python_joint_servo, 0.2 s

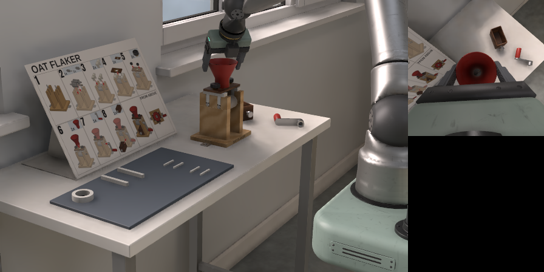R joints 61 34 60 101 -68 46 -111, 611 -234 209, 43 -36 -83, -64 -77 0, 84. Torso joints 514. Camera -353 1343 647, 51 -79 -33, -84 -55 1
arm.servo_j([1.072, 0.594, 1.041, 1.755, -1.182, 0.805, -1.931])
arm.gripper.move(0.084)
torso.move(0.514)

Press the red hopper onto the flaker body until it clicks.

arm.servo_j([1.060, 0.617, 1.023, 1.760, -1.193, 0.800, -1.922])
arm.gripper.move(0.071)
torso.move(0.512)
